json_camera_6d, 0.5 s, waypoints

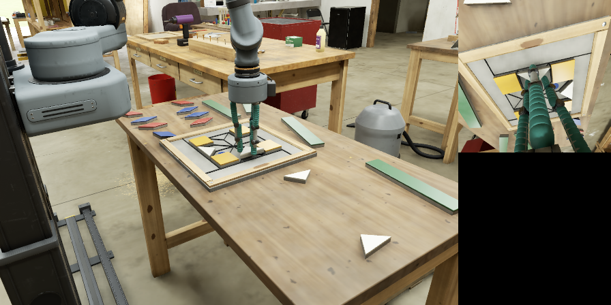R 54 -16 977, 4 90 43, -49 39 -78, 32. Base. Camera 451, -4 -90 -43
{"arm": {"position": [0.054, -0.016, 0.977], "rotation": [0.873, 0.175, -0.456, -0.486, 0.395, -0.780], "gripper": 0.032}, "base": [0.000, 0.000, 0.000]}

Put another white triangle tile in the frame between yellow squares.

{"arm": {"position": [0.055, -0.008, 0.981], "rotation": [0.872, 0.175, -0.456, -0.487, 0.395, -0.779], "gripper": 0.028}, "base": [0.000, 0.000, 0.000]}
